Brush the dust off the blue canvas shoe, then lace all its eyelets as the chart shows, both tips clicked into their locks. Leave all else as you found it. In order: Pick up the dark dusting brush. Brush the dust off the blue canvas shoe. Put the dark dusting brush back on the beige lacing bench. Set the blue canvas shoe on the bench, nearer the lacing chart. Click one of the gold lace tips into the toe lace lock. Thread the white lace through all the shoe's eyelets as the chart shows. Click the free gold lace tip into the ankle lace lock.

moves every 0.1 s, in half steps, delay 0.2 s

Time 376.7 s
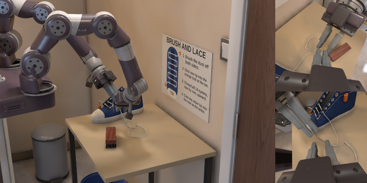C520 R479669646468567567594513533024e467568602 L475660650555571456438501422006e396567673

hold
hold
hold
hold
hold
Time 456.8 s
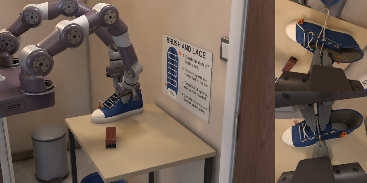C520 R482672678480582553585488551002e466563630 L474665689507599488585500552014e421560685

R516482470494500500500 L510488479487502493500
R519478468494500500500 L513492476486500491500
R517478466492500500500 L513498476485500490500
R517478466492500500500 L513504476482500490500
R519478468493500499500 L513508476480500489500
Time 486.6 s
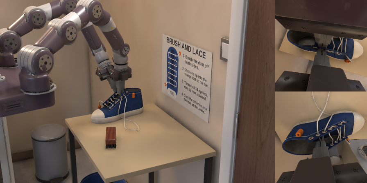C520 R477668694497599514415505448002e448561648 L471670701540581458416515448002e416564707

hold
hold
hold
hold
R497492497 L497498503
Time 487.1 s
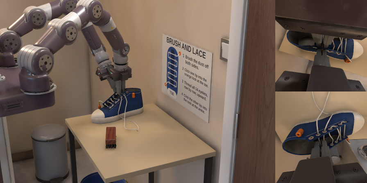C520 R477668694496599514415504448008e448561648 L471670701540581458416515448002e416564707

R499480496 L494498508503500500500
R500472497 L490498513
R501468496 L489498514504498501500
R499470499501500501508 L489498517
R496474504506500503500 L489494517503500503500
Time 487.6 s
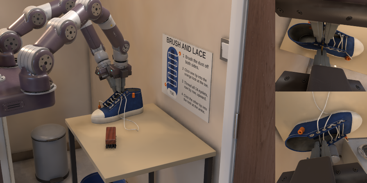C520 R477664694496599514415504448008e448559647 L470670704540582459416516449002e415564708

R491482511508500506500 L486488523504500504500
R487486518510500507500 L483482528503500506500
R486490523514502509500 L480480531503500506500
R484494524517502509500 L477478531503500506500
R484500524518500510500 L477478531503500506500
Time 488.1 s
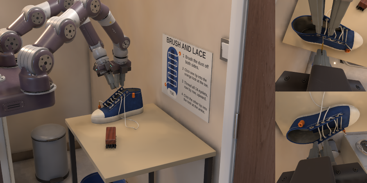C520 R475659697492598521414504449016e447555645 L466667710538584461415514449002e413561710

R484508521520500511500 L477478531503500506500
R487514518518500513500 L479478532503500506500
R489518514514500509500 L480478531504500507500
R493522510510500504500 L484484524
R493526504
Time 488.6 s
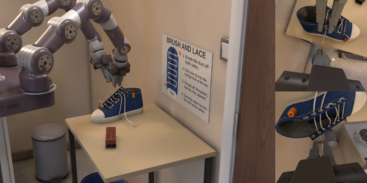C520 R471661704483592536414504450016e449558645 L460662719533587464415511449002e408557713

R497520500501500501500 L497496500
R499510499
hold
hold
R499496499500500500484
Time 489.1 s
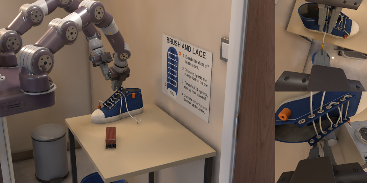C520 R470666705481590538414503450016e451562647 L459660722532588465415510449002e406556714

hold
R500498497
hold
hold
hold
hold
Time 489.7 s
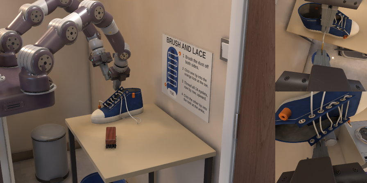C520 R470666705481590538414503450001e451562647 L459660722532588465415511449002e406556714

hold
L499498499500500500510
hold
hold
hold
R497498500506504492500 L497500500500500500512
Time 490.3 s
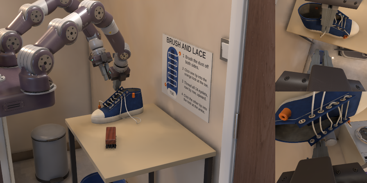C520 R470666705481590538414503450001e451562647 L459660722532588464415510449012e406556714

R499498501514512477500 L494500506
R499498499517516469500 L496504501496496499500
R501496496517516469500 L503512489487488496500
R503498494516516470500e458510477 L511518480479482493500e506516509
R503500494514516475500 L514518480477482494500
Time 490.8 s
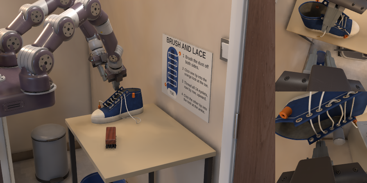C520 R471665706500588548412522459001e447558646 L459661722534587463416510446024e406556715

R500502494514512477500 L513520479477484494500
R497502494513510479500 L513518479477484494500
L514522475473482493500
R496502493 L513522476475482494500
R499502496500502500500 L509514486483488497500
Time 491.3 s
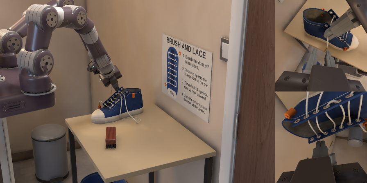C520 R471665706524578558415546473001e434566636 L463667717545575452426500432024e408564719

hold
hold
hold
hold
hold
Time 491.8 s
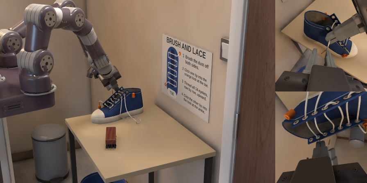C520 R471665705525578558415546474001e432567634 L464670715550569448431495428024e410570721

R500500497
R500500497
hold
hold
L500502489507506504500
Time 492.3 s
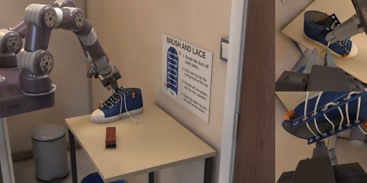C520 R471666705525578558415546474001e432567634 L464670715550569448431495428024e410570721

L503506480513512507500
L506506477508510506500
L507504479
L507502482
L507500482
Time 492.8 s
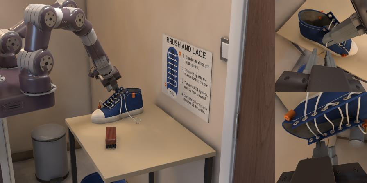C520 R471666705525578558415546474001e432567634 L465671711544574449427496432024e412569718

hold
hold
hold
L499498499500500500487
hold
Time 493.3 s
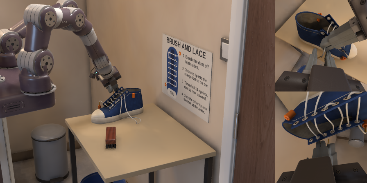C520 R471666705525578558415546474001e432567634 L467671709544574449427496432024e413569717

hold
hold
L500498497500500500489
hold
hold
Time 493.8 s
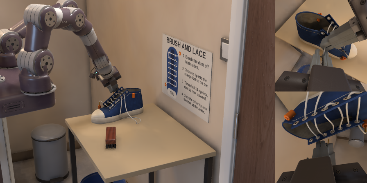C520 R471666705525578558415546474001e432567634 L467671709544574449427496432002e413569717

hold
hold
hold
R499498499500500500513
hold
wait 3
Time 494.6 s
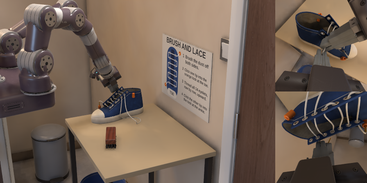C520 R471666705525578558415546474003e432567634 L467671709544574448427496432002e413569717

L499498499
R501488493 L493490510508498503500
R506468483 L481478527520498511500
R512452475 L471466539528498517500
R513450473 L466460545531498520500
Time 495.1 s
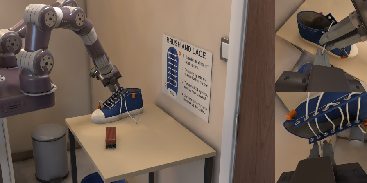C520 R472664704525578558415546474014e432566634 L466670711543577452428497431002e413568716

R511456477493488496512 L456448552527486521500
R510466482477470486500 L443432562521468521500
R507476487470460481500 L437426562515458518500
R504482490472460483500 L443432553511460514500
R504484490475462486500 L450440543510464510500
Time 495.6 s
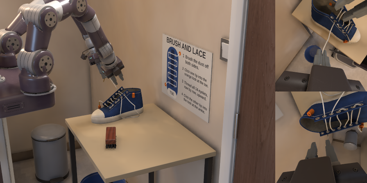C520 R475653699522582553423548458026e435553633 L454656725533591477440502420002e404550712

R504486490476464487500 L453444541508468509500
R501488490480464489500 L456446538508468506500
R501488490482464490500 L456448538508468506500
R503486489479464490500 L454446539510468504500
R506482489475454488500 L443434550511460503500
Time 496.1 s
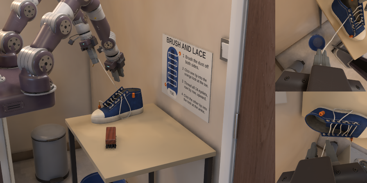C520 R476649697516590541450543425026e440543638 L441641737532595495469506405002e390536707

R506480486469444488500 L433420560513450502500
R507480484469440491500 L427414566516446499500
R506482486469438494500 L426412567517446497500
R506484489472436497500 L427412566517448494500
R507488490472434500500 L429412567517448492500
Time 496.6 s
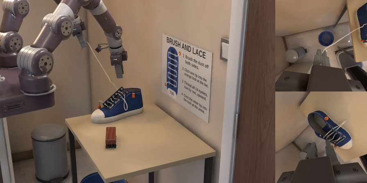C520 R477645694509597523496523403026e440543638 L425622752529594519510516402002e376526698

R507492490475434503500 L427412569518448487500
R506494492479436504500 L436422558513448485500
R504496493494436500500 L487478510490452482500
R506498494510434496500 L546538461468454479500
R506502494518434493500 L574570435458456477500
